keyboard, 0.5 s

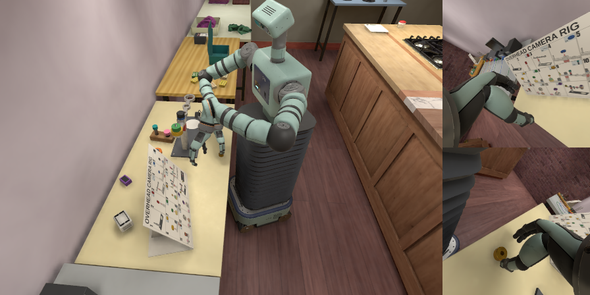R -9 947 951, 0 100 0, 15 0 -99, 49, tips 13 9 104, 17 70 106, 4 70 106. L -95 693 649, 7 100 -4, 56 -1 83, 59, tips 13 -3 105, 18 -75 105, 3 -75 106. Base. Camera 1762, -1 70 71, 100 1 0

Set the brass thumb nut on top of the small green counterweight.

R> f30 x8 thumb 0 8 0 index 0 -5 0 middle 0 -3 0
